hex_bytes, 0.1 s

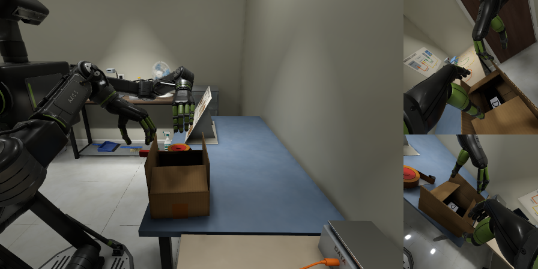R -196 255 602, 3 100 0, 98 -3 19, 40, tips 15 19 124, 21 74 125, 4 74 125, -12 75 121, -27 77 109. L -79 251 695, 1 96 -30, -4 30 95, 96, tips 15 12 123, 21 -106 124, 4 -106 125, -13 -107 122, -28 -104 102. Base. Camera 498, 0 37 93, 100 0 0

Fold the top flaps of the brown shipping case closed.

80080080080080080094D8008008008008008008008008008008008008008008008067FC7FC800800800000800800800800800800800800800800800800800800800800800800
